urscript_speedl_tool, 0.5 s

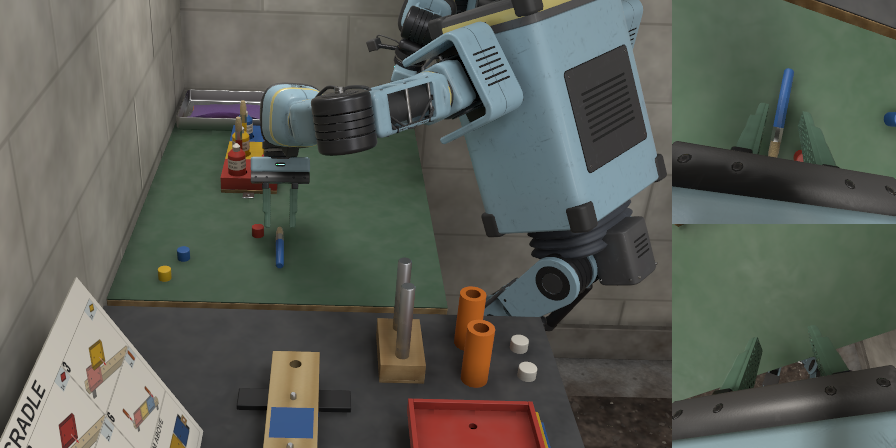R 142 757 1780, -26 97 4, 15 0 99, 54. L -80 838 1438, 2 85 -52, -100 -1 -5, 36. Base. Camera 898, 2 50 86, 100 -3 0

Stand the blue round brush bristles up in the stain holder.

speedl(in_tool([0.000, 0.000, 0.000, 0.00, 0.00, 0.00]), a=5) # right
rq_move(129) # right
speedl(in_tool([-0.009, 0.000, 0.012, 0.00, 0.00, 0.00]), a=5) # left
rq_move(172) # left
set_base([0.000, 0.000, 0.000])
